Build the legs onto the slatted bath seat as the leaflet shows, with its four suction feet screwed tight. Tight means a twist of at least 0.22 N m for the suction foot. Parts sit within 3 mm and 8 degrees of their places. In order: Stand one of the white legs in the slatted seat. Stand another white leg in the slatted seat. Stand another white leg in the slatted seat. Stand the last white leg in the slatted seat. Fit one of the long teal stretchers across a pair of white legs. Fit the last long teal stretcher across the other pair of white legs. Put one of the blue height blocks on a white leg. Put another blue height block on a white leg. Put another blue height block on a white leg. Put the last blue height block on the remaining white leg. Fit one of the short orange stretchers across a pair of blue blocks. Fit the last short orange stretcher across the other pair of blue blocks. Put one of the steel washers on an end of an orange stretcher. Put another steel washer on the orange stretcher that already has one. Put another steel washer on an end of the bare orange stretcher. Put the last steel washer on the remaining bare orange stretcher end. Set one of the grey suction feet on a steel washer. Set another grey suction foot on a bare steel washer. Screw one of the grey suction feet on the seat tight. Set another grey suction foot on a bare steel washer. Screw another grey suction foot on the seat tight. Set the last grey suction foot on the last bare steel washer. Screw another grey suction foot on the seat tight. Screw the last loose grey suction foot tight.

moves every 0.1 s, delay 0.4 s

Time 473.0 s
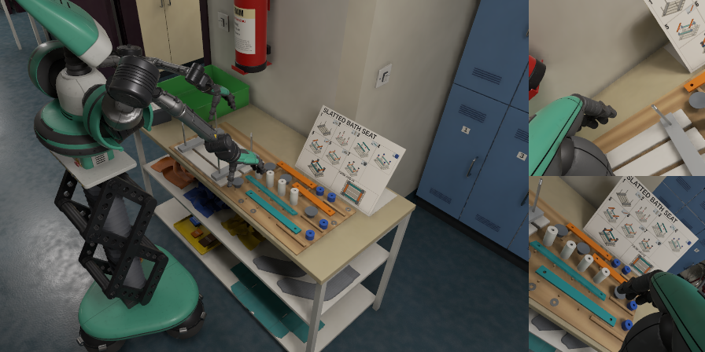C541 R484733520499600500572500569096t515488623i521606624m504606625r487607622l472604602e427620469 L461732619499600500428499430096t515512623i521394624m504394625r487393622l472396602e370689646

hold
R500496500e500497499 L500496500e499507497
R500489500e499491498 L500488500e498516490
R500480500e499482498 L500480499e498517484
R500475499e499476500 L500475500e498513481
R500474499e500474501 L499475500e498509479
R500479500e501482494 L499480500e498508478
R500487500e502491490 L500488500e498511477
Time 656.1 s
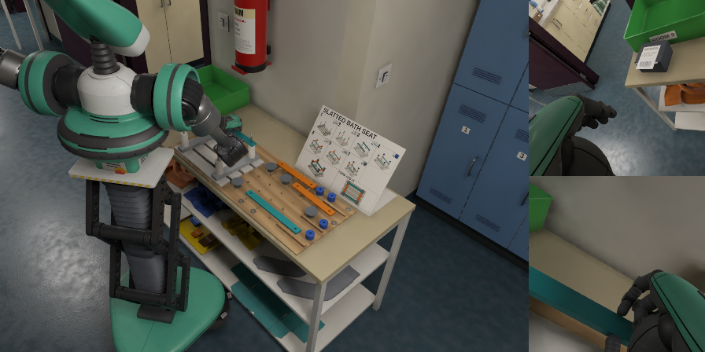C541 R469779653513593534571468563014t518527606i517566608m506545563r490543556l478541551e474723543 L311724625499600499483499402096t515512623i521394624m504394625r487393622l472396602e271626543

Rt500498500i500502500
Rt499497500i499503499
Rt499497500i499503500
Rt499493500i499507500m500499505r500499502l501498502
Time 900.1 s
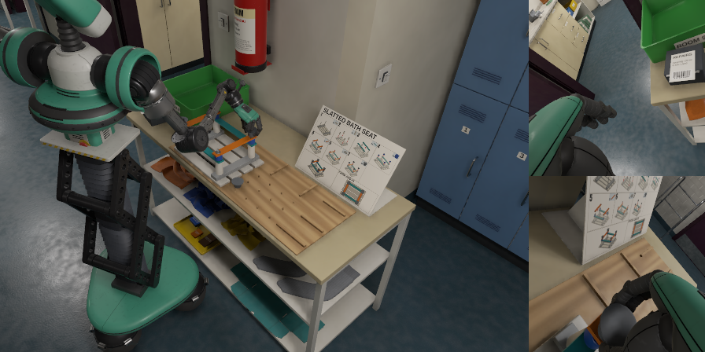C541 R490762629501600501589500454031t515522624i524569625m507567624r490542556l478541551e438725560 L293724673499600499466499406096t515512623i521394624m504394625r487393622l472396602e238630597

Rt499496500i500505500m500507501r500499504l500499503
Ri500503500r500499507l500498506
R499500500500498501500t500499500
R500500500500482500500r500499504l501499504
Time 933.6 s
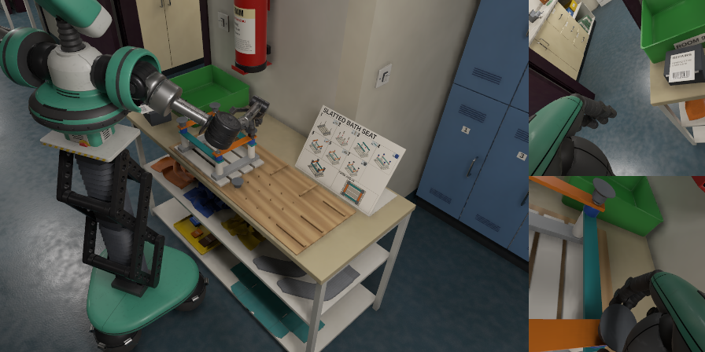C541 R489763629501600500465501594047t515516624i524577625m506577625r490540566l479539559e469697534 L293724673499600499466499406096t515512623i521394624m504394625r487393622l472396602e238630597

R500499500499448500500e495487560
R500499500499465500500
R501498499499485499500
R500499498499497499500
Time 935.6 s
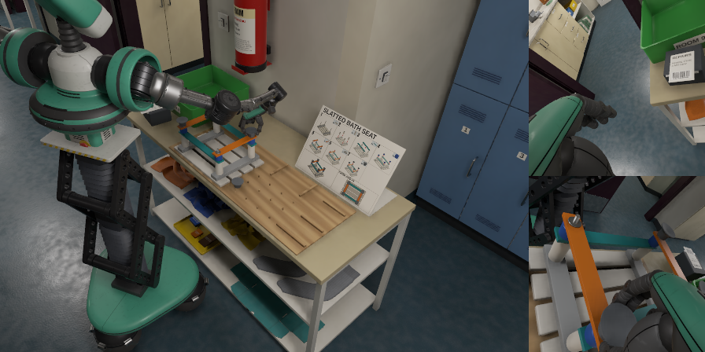C541 R490764629500600501400500505029t515524623i523569625m506568624r491540562l479539556e467696567 L294724673499600499466499406096t515512623i521394624m504394625r487393622l472396602e238630597

R498499500500547499500r499501498l500501498
R498499501501548500500
R498499501501548500500
R499499501500548500500r500501499l500501499
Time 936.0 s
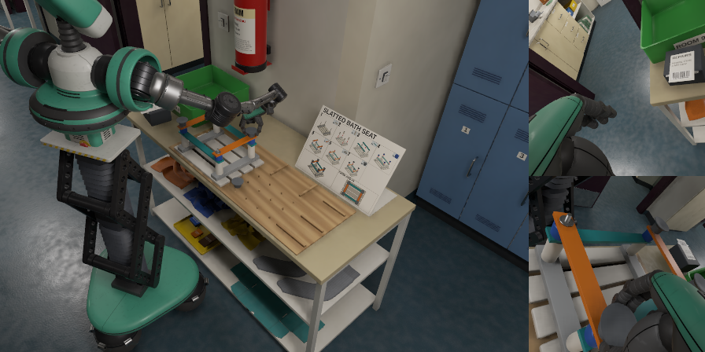C541 R490764629500600500402500520028t515524623i523568624m506566624r491540559l479540553e468697563 L294724673499600499466499406096t515512623i521394624m504394625r487393622l472396602e238630597

R499499502500548499500e506479460
R499499502500547499500
R499499502501544500500r500501499e504482478
R499499502501538500500e496500484
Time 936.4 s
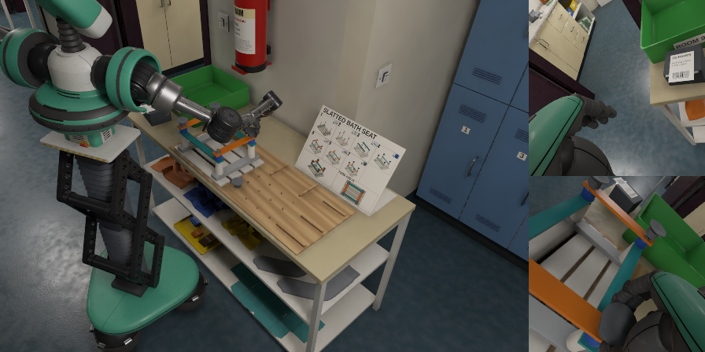C541 R490764629500600500434500575028t515525623i524568625m506567624r490541557l479541551e470698541 L294724673499600500466499406096t515512623i521394624m504394625r487393622l472396602e238630597

R499499502501523500500
hold
hold
R500499502499503500500
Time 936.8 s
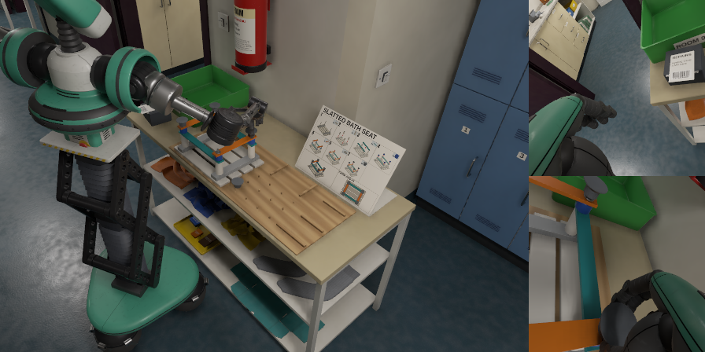C541 R489764629500600500500500600028t515525623i524568625m506567624r490542556l478541551e471690527 L293724673499600500466499406096t515512623i521394624m504394625r487393622l472396602e238630597

R500499502499516500500
R500499502499527500500
R500499502500523499500
Rt505517496i498492498m500495498r500501500
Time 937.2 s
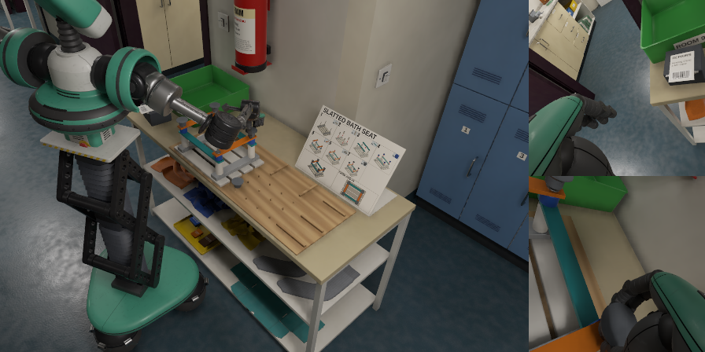C541 R489764629500600501514499599028t514525623i524568625m506567624r490542556l478541551e470691526 L293724673499600500466499406096t515512623i521394624m504394625r487393622l472396602e238630597

R501499502
hold
R501499502499504500500
R500499501499521501500
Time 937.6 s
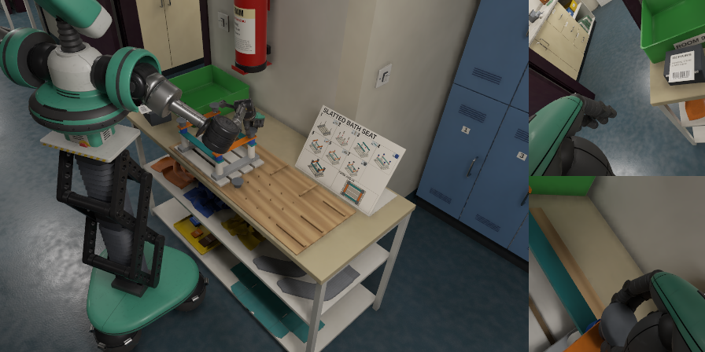C541 R489764629500600501540499591027t513525623i524568625m506567624r490542556l478541551e467696524 L293724673499600500466499406096t515512623i521394624m504394625r487393622l472396602e238630597

R501499501499539500500
R501499501499550500500
R501499501500550499500
R501499501500533499500
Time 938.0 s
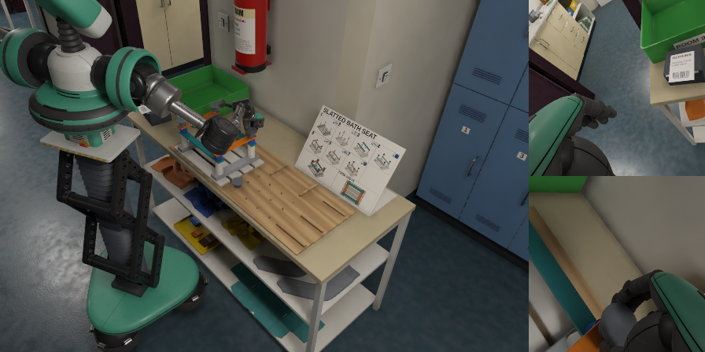C541 R489764629500600501542499591027t515525623i524568624m506566624r490543556l478541551e467696524 L293724673499600500466499406096t515512623i521394624m504394625r487393622l472396602e238630597

R501499501499514500500
hold
R502499500499501500500
Rt507517496
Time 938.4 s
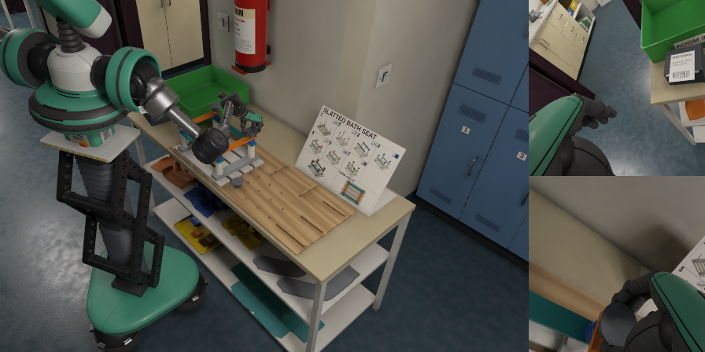C541 R489763629500600502589499545027t513525623i524568624m506567624r490543556l478542551e456713532 L293724673499600499466499406096t515512623i521394624m504394625r487393622l472396602e238630597

hold
R502499500499503500500
R502499500499514500500
R502499500499523501500
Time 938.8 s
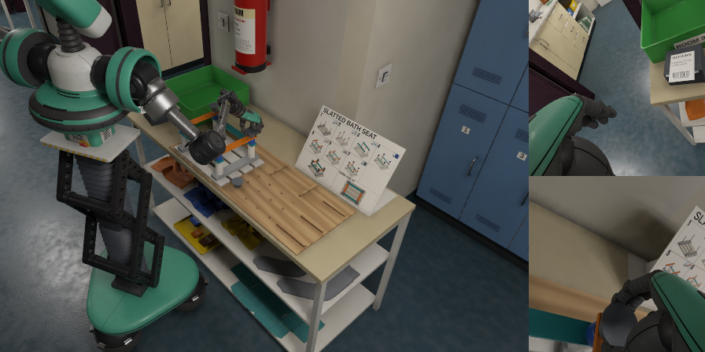C541 R489764629500600501591499541027t513525623i524568624m506567624r490543556l478542551e456714533 L293724673499600500466499406096t515512623i521394624m504394625r487393622l472396602e238630597

R502499500499519501500
R501499500499509500500
hold
hold
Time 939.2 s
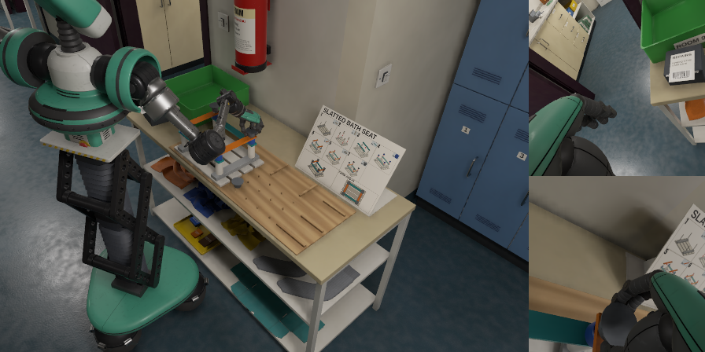C541 R489764629501600501594499535027t514525623i524568624m506567624r490543556l478541551e455715534 L293724673499600499466499406096t515512623i521394624m504394625r487393622l472396602e238630597

R502499499499514501500t508517496
R502499499499525501500
R501498500499521500500
hold
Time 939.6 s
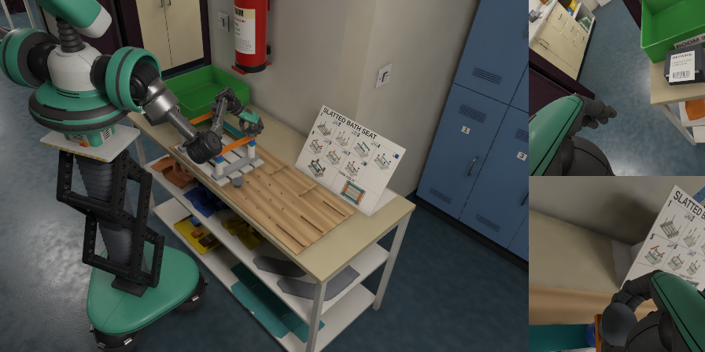C541 R489764629501600501598499520027t513525623i524568624m506567624r490543556l478542551e452717538 L293724673499600499466499406096t515512623i521394624m504394625r487393622l472396602e238630597

hold
hold
R502498499500514501500t509517496i497492498
R502498499500525501500
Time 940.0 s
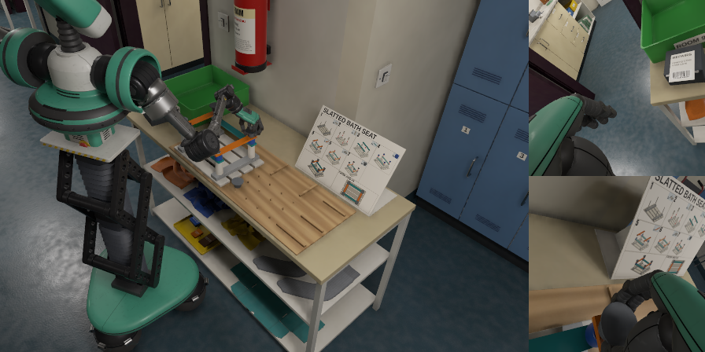C541 R489764629500600501600500498027t513526623i524568624m506567624r490543556l478541551e449720544 L293724673499600499466499406096t515512623i521394624m504394625r487393622l472396602e238630597

R501498500500521500500
hold
hold
hold
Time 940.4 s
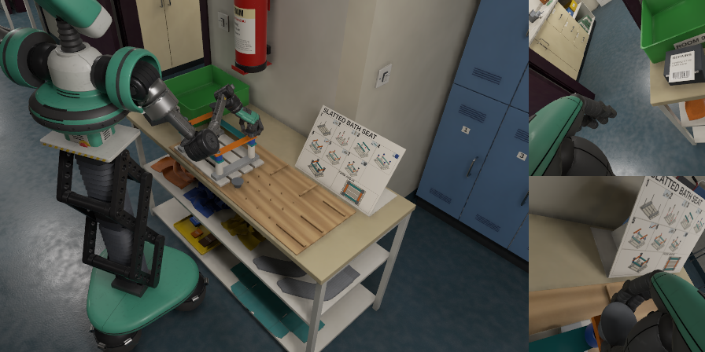C541 R489764629500600501599500487027t514525623i524568624m506566624r490543556l478542551e447722549 L293724673499600500466499406096t515512623i521394624m504394625r487393622l472396602e238630597

Rt508513497i498494499m500496499
Rt503504500i499498500m500499500
Rt500499500i500501500m500501500
Rt500499500i500501500m500501500
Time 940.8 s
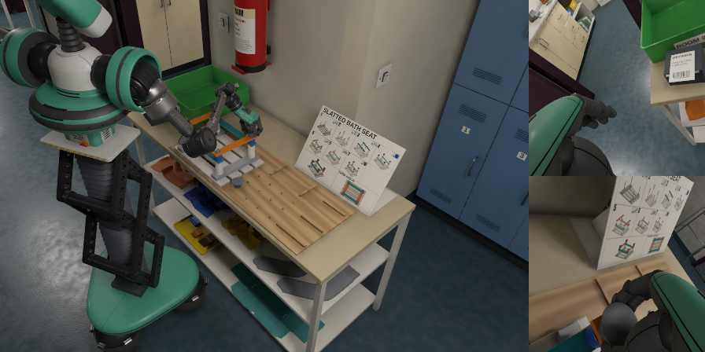C541 R489764629501600501597499475026t513526623i524568624m506566624r490543556l478541551e446722551 L293724673499600499466499406096t515512623i521394624m504394625r487393622l472396602e238630597

R501499499500502501500t501500500i500501500m500502500
Rt501500500i500502500m500503500
R500499500t501496500i500506500m500507500r500499501l500499501
Rt502489500i500512501m500513501r500500503l501497503
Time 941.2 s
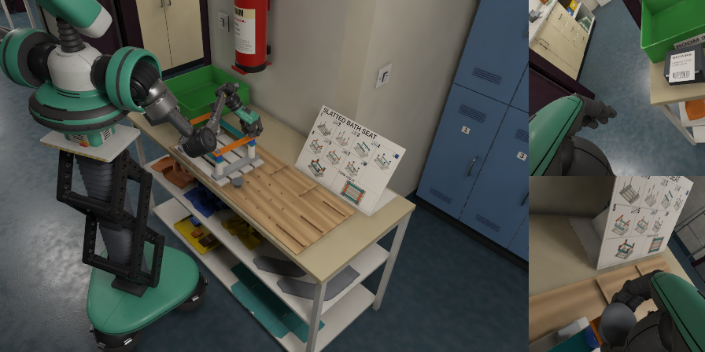C541 R490764629501600501597499475031t513522624i524570625m506567624r490543556l478541551e446722551 L293724673499600499466499406096t515512623i521394624m504394625r487393622l472396602e238630597

Rt503485500i500512501m500514501r500499504l500498505
Rt502490500i500509500r500497505
Rt501496500m500505501r500497504
Rr500498504l500501503
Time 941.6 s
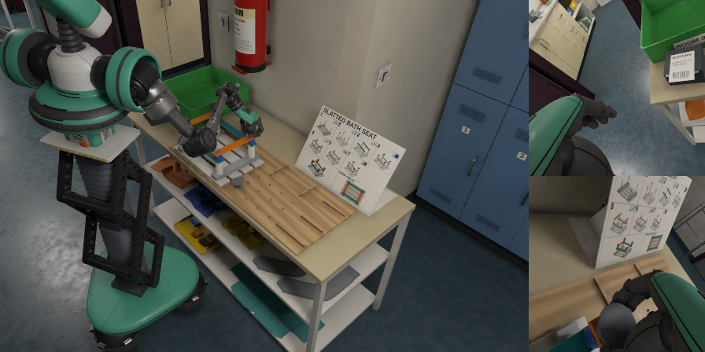C541 R490763629500600501596500473039t513519624i524574625m506572624r490542557l478541551e446722552 L293724673499600499466499406096t515512623i521394624m504394625r487393622l472396602e238630597

Rt500501500r500500502
Rr500500502l501500502
R500498500l501500501
R500489498r500500502l500500501
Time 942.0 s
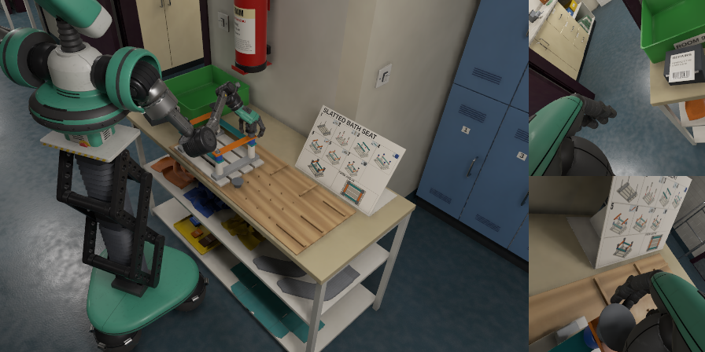C541 R490763629500600501596500473062t515507624i524585625m506584625r490540562l478539556e446722552 L293724673499600499466499406096t515512623i521394624m504394625r487393622l472396602e238630597

R500480495500499500500t500502500i499499500r500501501l500499501
R497478486500495500500m500499499
R494484477500489500500
R491493467500484500500m500499500e507492452
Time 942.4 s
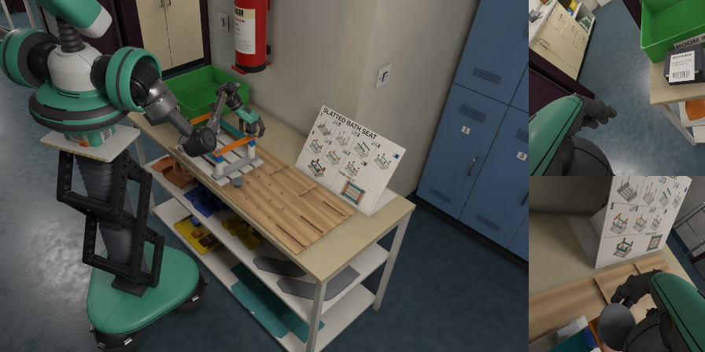C541 R490763629500600501596500473062t515508624i524585625m506585626r490539565l479540558e446722552 L293724673499600499466499406096t515512623i521394624m504394625r487393622l472396602e238630597

R489502463499482500500e505488443
R488507460499481500500e502485441
R487508460500481500500e498481440
R487508461500481500500
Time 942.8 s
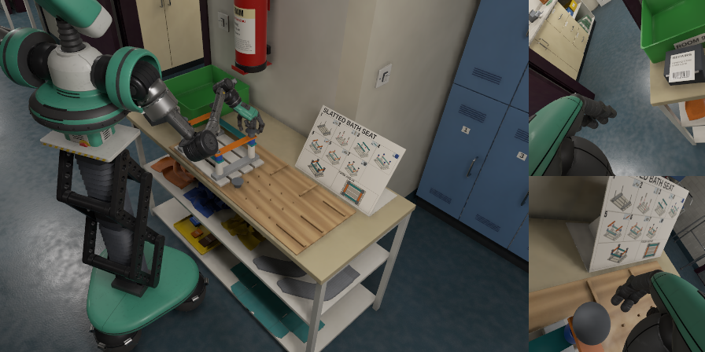C541 R488755622500600501599500483059t515510624i523584625m506584625r490540566l479539559e448721545 L293724673499600499466499406096t515512623i521394624m504394625r487393622l472396602e238630597

R488508462500481500500
R489512465499481500500
R490516468499482500500
R491526473500486500500
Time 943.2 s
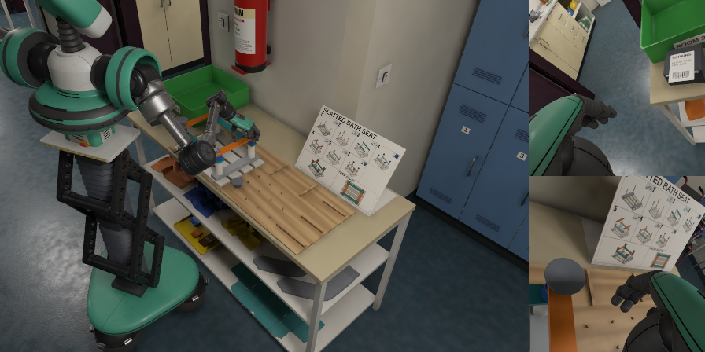C541 R482758604501600501599499514059t515510624i523584625m506584625r490540566l479539559e448713515 L293724673499600499466499406096t515512623i521394624m504394625r487393622l472396602e238630597

R493536477500491501500e487489480
R496546485e490502494
R498549493500499500500e491512504
R499543498e491516508
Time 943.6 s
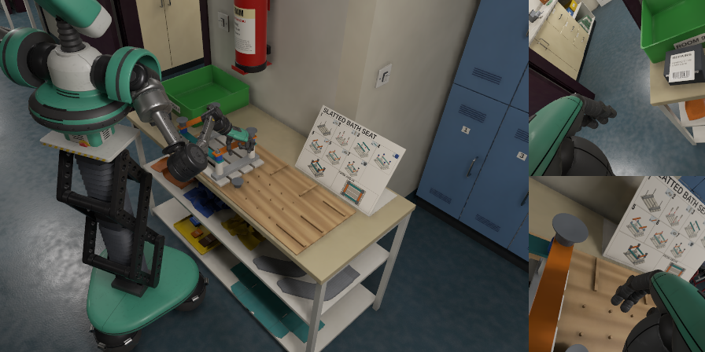C541 R478763593501600500593499536059t515510624i523584625m506584625r490540566l479539559e444704501 L293724673499600499466499406096t515512623i521394624m504394625r487393622l472396602e238630597

R499531500e493512507
R500517500
hold
R500500500
